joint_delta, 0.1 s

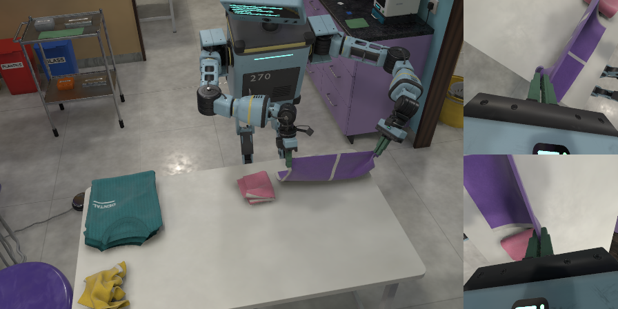R joints 106 16 -92 85 73 -82 -18, 564 -40 976, 28 -1 -96, 96 -2 28, 3. L joints 97 61 -84 83 110 -63 -54, 565 332 970, 21 -50 -84, -93 -36 -2, 5. Torso joints 468. Base. Camera 1839 -432 2172, -75 10 -65, 17 98 -5

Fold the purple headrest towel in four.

R488484495444477527468500 L489468505457475525458502
